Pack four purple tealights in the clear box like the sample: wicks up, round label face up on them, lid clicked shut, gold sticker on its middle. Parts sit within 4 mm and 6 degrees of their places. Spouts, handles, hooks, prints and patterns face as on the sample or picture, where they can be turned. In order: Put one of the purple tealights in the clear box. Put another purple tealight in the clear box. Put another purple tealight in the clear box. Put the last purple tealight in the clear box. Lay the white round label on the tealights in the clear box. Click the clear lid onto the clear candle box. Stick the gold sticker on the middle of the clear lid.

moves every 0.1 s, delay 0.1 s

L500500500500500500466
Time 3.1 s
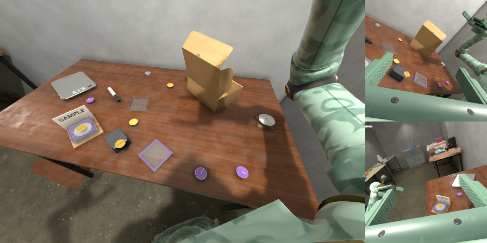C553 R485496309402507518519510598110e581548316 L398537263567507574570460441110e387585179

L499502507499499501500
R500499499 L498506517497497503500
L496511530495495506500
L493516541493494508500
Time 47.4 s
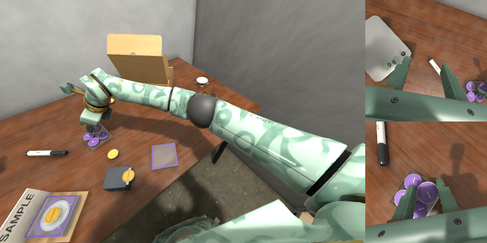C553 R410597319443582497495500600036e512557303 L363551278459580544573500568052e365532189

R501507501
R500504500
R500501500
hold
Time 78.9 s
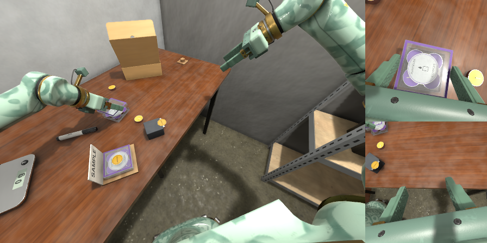C553 R535554357440577523535500594066e613542297 L422592345522580556593500464086e378549250

hold
hold
hold
L501499500
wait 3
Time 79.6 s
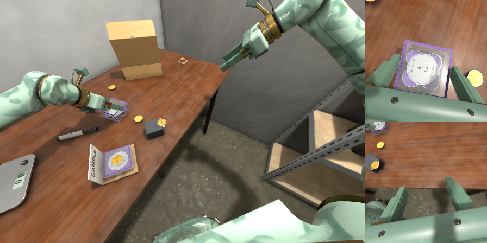C553 R535554357440577523535500594066e613542297 L423592345522580555593500464086e378549250

L500508499
L500516500500499500500
L500516500
L500512500
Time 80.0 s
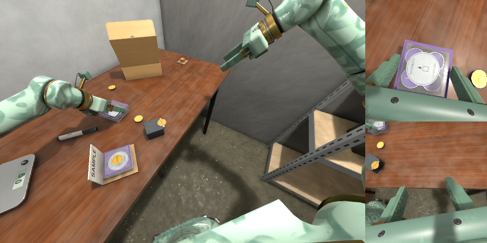C553 R535554357440577523535500594066e613542297 L422597346521580556593500464086e378551250

L501509499
L501508499
L501507499
L500507499
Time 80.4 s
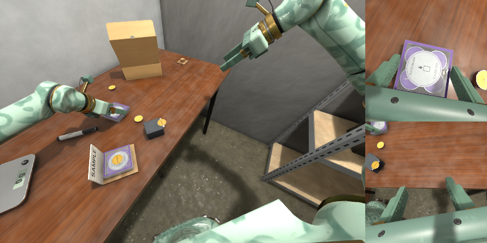C553 R535554357440577523535500594066e613542297 L422599346521580556593500465087e379552251

hold
hold
L500503499500500500508
L500500499
L500499500
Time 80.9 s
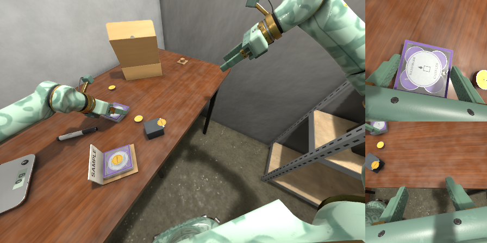C553 R535554357440577523535500594066e613542297 L422599346521580556593500465087e378552250

hold
hold
hold
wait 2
L500499499500500500517
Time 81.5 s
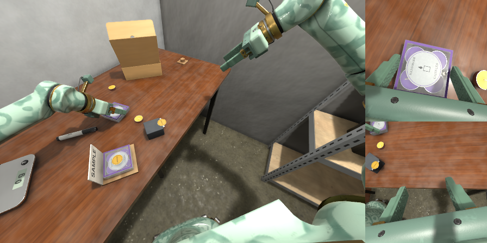C553 R535554357440577523535500594066e613542297 L423599346521580556593500464087e379552250

hold
hold
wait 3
R497502494497499498492 L502487498
R493504488493498496500 L504474494
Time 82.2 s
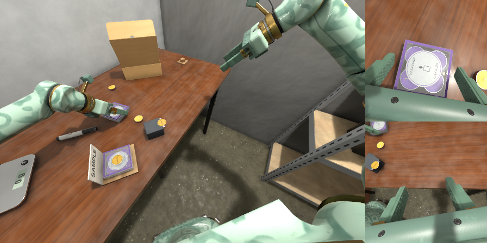C553 R535554357440577523535500594066e613542297 L422599346521580556593500464104e379552250

R489506483489496494500 L509464485e492479495
R487508479487495493500 L515460475
R487510477485495492500 L519458470
R487510476485495492500 L519459470
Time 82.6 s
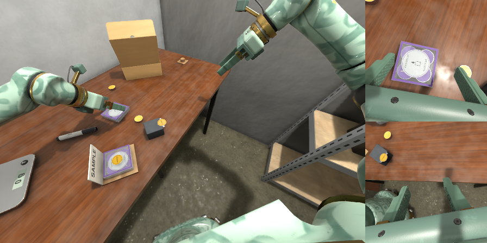C553 R530558349447584505530514594058e607540303 L427583338521580556594500465104e375542247

R486511476485495492500 L516467474499501500500
R486512477486495493500 L513475480
R489510482488496494500 L507487489
R492508486491497495500 L503495496
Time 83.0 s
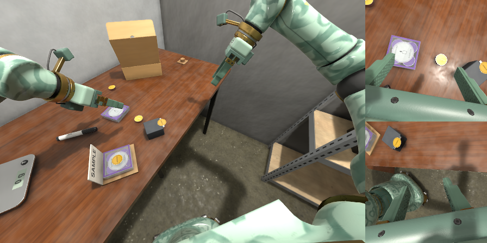C553 R524563340456588483526531592058e600540308 L434570328522580556593500464104e373537245

R496504492
hold
R501499499500500500500
hold
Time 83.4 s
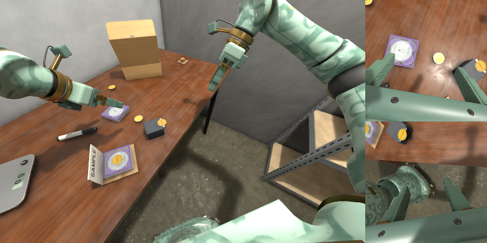C553 R523564337460589477525535590058e599540309 L434570328522580555593500464104e373537245

L500500499
B501497506
B502491516
R500500500 B503484528
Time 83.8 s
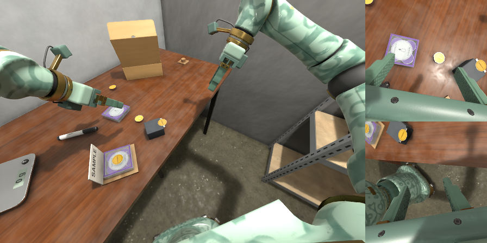C553 R523564337460589477525535590058e599540308 L434570328522580555593500464104e373537246

B505478540
B507473550
B508469558
B509464566
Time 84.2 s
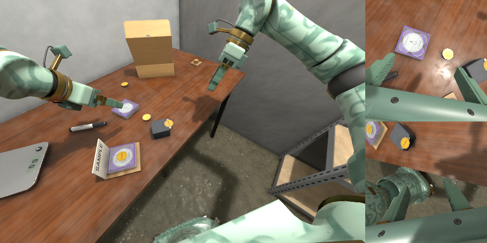C553 R523564337460589477525535590058e599540309 L434570328522580555593500464104e373537245

B510461571
B512458577
B512458578
B512458578
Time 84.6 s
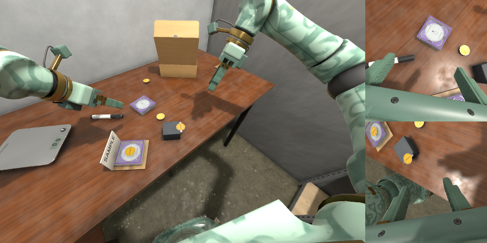C553 R523564337460589476525535590058e598540309 L434570328522580555593500464104e373537245

B511458578
B511460574
B510462570
B509466563
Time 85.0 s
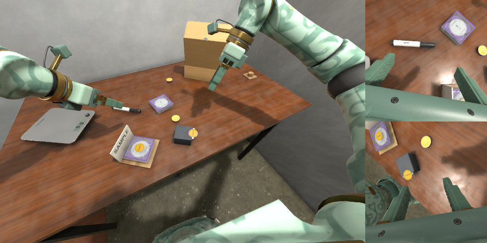C553 R523564337460589476525535590058e598540309 L434570328522580555593500464104e373537245

B508471554
B506475545
B504481534
B503488523
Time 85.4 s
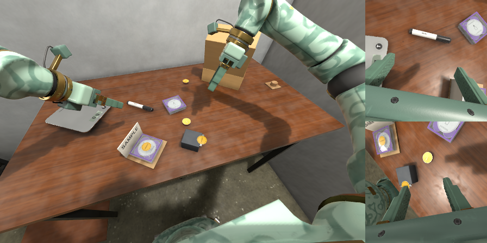C553 R523564337460589476525535590058e598540309 L434570328522580555593500464104e373537245

B501494511
hold
hold
hold
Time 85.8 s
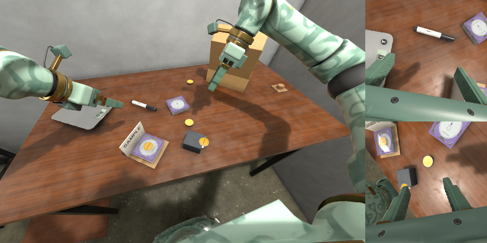C553 R523564337460589477525535590058e598540309 L434570328522580555593500464104e373537245

hold
R499503493497499498500 L505494494
R497507486493498497500 L510488487
R494512481489496495500 L515481480
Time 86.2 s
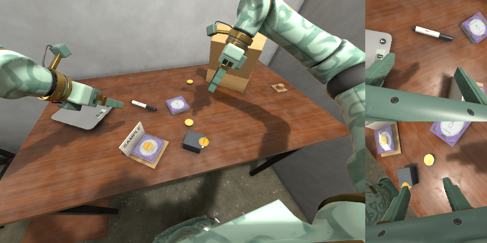C553 R522566334462588472525539589058e598540309 L436567325522580555593500464104e373536245

R491516478486495493500 L518477475
R489518477485495492500 L519475472499500499500
R487519476485495492500 L519476471
R487520477485495492500 L515481476
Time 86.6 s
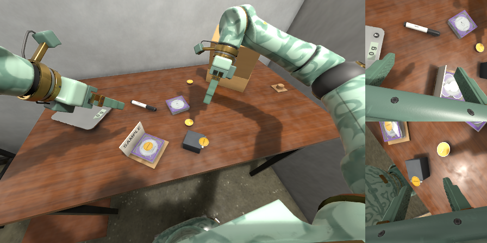C553 R517574325474583451524555580058e590543313 L444557314522581555593499464104e373530244

R487519478486495493500 L511487483
R489516481488496494500 L506492490
R492512486492497496500
R496506493496498498500
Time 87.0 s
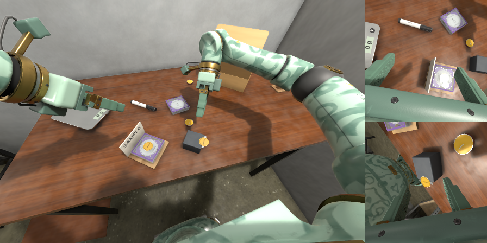C553 R513581317485575435525566571058e582547316 L446554309522581555593499464104e373528244

hold
hold
hold
R506502492500501500468
R512505484
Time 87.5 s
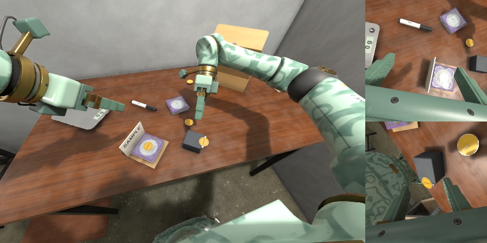C553 R512581317486574434524567570058e582548316 L446554309522581555593499464104e373528244

R517508478500501500500
R519509476
R519511475500501500500
R516512478
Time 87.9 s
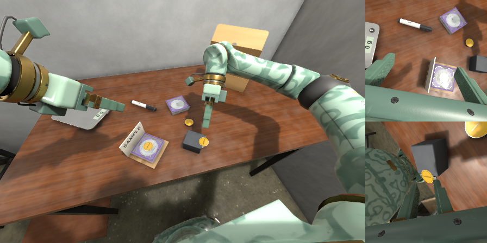C553 R519585307485574435526567570026e593552310 L446554309523581555593499464104e373528244

R509516485
R501518493
R495514496
R494509497
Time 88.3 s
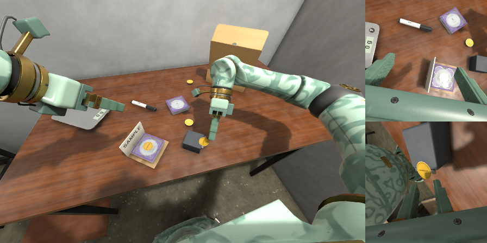C553 R522592301485574435526567570026e596556308 L446554309523581555593499464104e373528244

R496504498
hold
hold
R500499500500500500474
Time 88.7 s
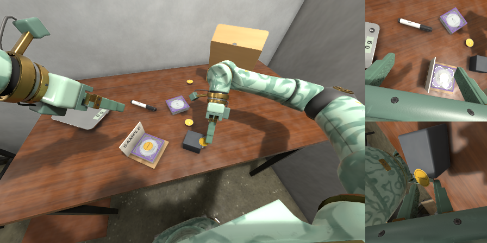C553 R521594301485574435526567570026e595556308 L446554309522581555593499464104e373528244

hold
hold
hold
hold
